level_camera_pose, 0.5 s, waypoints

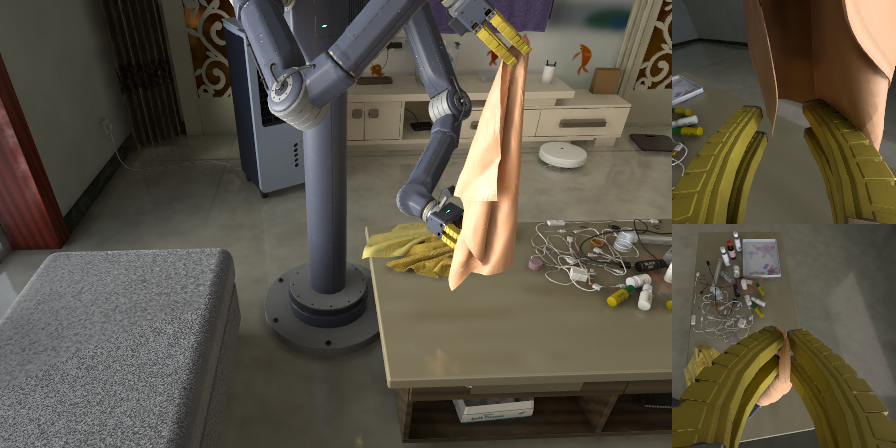R 347 251 945, 76 64 -13, -17 0 -99, 0. L 366 710 957, 68 13 -72, -73 0 -69, 38. Camera 1455, 0 56 83, 100 1 0
R587563486576564487483500401000 L591678489568513428427500431038

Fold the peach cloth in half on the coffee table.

L590672490568512428427500431038
